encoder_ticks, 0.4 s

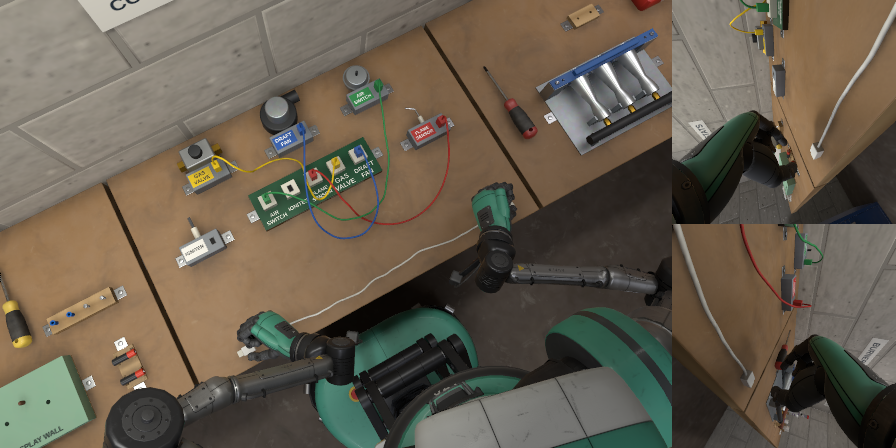R joints 1 59 -35 142 -21 -104 28, 345 -335 65, 3 -80 -60, 100 3 1, 17, tips 15 25 124, 15 69 126, 7 44 74, -10 40 66, -21 39 60. L joints 105 39 -137 139 34 -115 89, 337 267 63, 1 80 -60, -100 0 -1, 17, tips 15 -25 124, 15 -69 125, 6 -44 74, -10 -41 66, -21 -39 59. Torso joints 261. Base. Camera 279 103 1070, 18 -10 -98, -48 -88 0
2062,2721,1653,3667,1810,860,2368,17,15,25,124,15,69,126,7,44,74,-10,40,66,-21,39,60,3243,2489,484,3631,2430,743,3063,17,15,-25,124,15,-69,125,6,-44,74,-10,-41,66,-21,-39,59,261,0,0,2048

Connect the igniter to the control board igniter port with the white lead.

2025,2731,1638,3661,1785,873,2404,17,15,24,125,15,69,126,7,44,74,-10,40,66,-21,39,59,3211,2480,470,3610,2408,751,3075,17,15,-25,124,15,-69,125,6,-44,74,-10,-41,66,-21,-39,59,261,0,0,2048
